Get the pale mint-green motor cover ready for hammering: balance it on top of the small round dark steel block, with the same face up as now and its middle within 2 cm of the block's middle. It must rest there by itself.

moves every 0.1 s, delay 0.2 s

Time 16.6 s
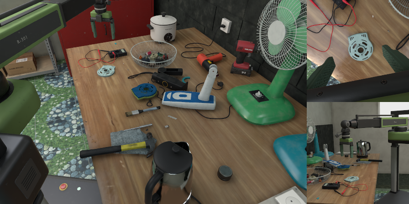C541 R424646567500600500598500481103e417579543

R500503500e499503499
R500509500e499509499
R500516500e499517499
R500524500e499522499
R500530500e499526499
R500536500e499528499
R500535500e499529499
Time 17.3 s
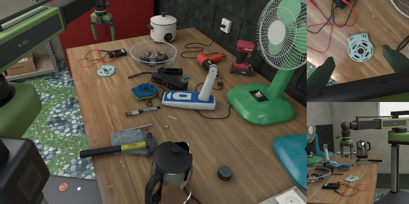C541 R424652567500600500598500481103e417586543

R500535500e500528499
R500534500e500528499
R500535500e500528499
R500535500e499528500
R500536500e499528500
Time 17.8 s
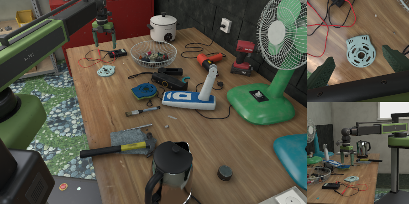C541 R424666567500600500598500481103e417599543

R500535500e499528500
R500535500e500528500
R500536500e500528500
R500535500e500528500
R500535500e500528500
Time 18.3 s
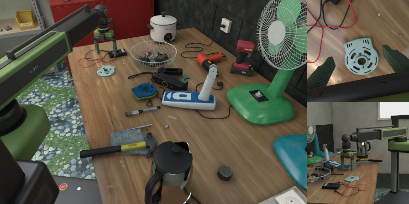C541 R424677567500600500598500481103e417611543

R500534500e500528500
R500530501e500528500
R500524501e500524500
R500515500e499515500
hold
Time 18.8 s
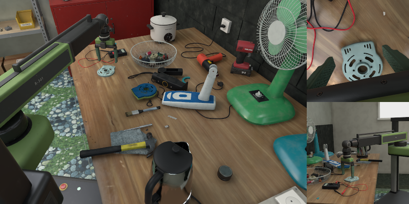C541 R424691567500600500598500481103e417623543

hold
hold
hold
R500503500
R500509500e500509500
R500517500e500517499
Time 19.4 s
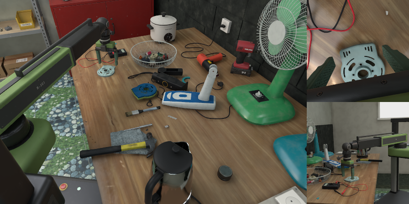C541 R424692567500600500598500481103e417625543

R500521501e500521500
R500518501e500518500
hold
hold
hold
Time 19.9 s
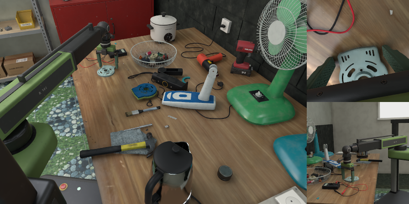C541 R424699567500600500598500481103e417632543

R500500500500500500481
hold
hold
hold
hold
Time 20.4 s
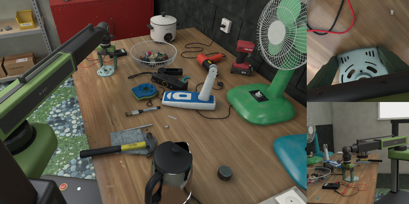C541 R424699567500600500598500481087e417632543

R500500500500500500497
R500500500500500500497
R500500500500500500497
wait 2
R500498500
R500492500e500492499
R500483500e500484499
R500475500e500476499
R500471500e500472499
R500472500e500472499
R500479500e500479499
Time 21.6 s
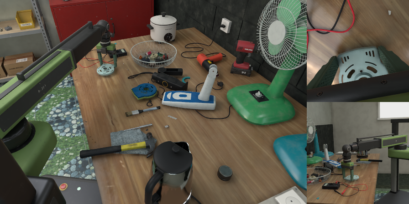C541 R424693567500600500598500481087e417625543

R500488500
hold
hold
hold
R507500491
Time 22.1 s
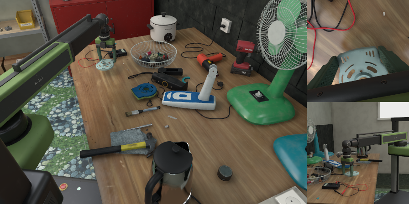C541 R424687567500600500598500481087e417620543

R515500480
R527500466
R534500457
R539500450
R542500447
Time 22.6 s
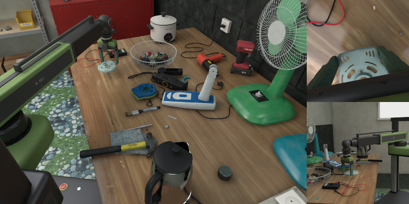C541 R431687558500600500598500481087e423620534

R544500445
R544500445
R544500444
R543500444
R543500444
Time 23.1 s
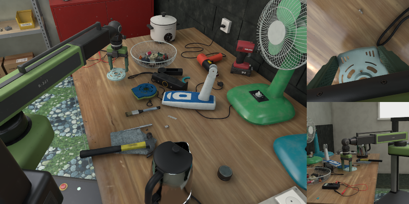C541 R449687535499600500598501481087e438620513

R544500444
R544500445
R544500445
R544500445
R544500444
